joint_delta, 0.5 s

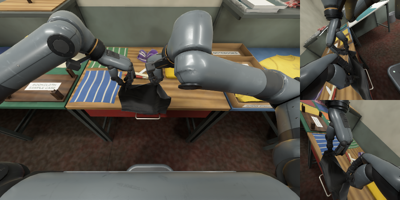R joints 58 54 -44 144 60 -94 66, 425 -20 994, -5 0 -100, 90 43 -5, 0, tips 17 43 121, 24 56 124, 6 56 123, -13 52 121. L joints 42 71 -23 136 101 -74 -6, 425 97 981, -5 0 -100, -24 97 1, 0, tips 17 -43 122, 24 -57 125, 6 -56 124, -13 -52 121. Torso joints 562. Base. Head 0 55. Camera 122 0 1306, 57 0 -82, 0 -100 0

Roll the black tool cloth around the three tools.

R461478466439478530469500t501506498i500495498m500499499r500500500 L495458438439469502463501t502488495i499511496m500504498r500500500 T499
